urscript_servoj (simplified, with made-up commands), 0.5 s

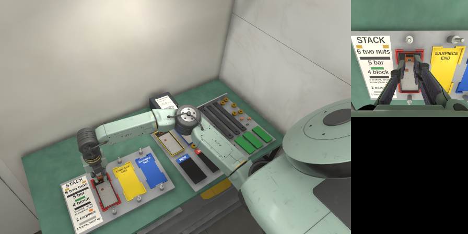R joints -6 104 -96 75 -75 88 83, 667 422 59, 0 0 -100, -4 -100 0, 20. Torso joints 588. Base. Camera 62 479 1021, 56 -39 -73, -53 -84 4
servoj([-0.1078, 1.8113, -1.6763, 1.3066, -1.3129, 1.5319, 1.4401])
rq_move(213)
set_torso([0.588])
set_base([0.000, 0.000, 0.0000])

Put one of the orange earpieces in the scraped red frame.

servoj([-0.1069, 1.7813, -1.6997, 1.3215, -1.3351, 1.5001, 1.4415])
rq_move(217)
set_base([0.000, 0.000, -0.0001])
